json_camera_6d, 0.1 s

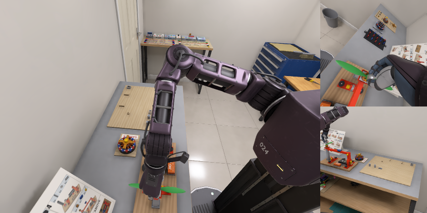R -9 269 501, 6 49 87, -28 84 -45, 12, tips 13 28 104, 20 51 105, 5 54 105, -9 35 49, -19 35 44. Base. Camera 1614, 4 -75 -66
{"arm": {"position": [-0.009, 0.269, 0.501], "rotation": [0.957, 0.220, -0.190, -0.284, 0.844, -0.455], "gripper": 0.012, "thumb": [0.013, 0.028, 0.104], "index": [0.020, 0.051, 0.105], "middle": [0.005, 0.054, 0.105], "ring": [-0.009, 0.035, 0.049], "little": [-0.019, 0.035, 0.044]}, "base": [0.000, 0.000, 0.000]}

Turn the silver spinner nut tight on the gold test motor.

{"arm": {"position": [-0.010, 0.269, 0.501], "rotation": [0.790, 0.430, -0.437, -0.588, 0.734, -0.339], "gripper": 0.000, "thumb": [0.014, 0.034, 0.102], "index": [0.019, 0.050, 0.104], "middle": [0.005, 0.049, 0.103], "ring": [-0.009, 0.035, 0.049], "little": [-0.018, 0.035, 0.044]}, "base": [0.000, 0.000, 0.000]}
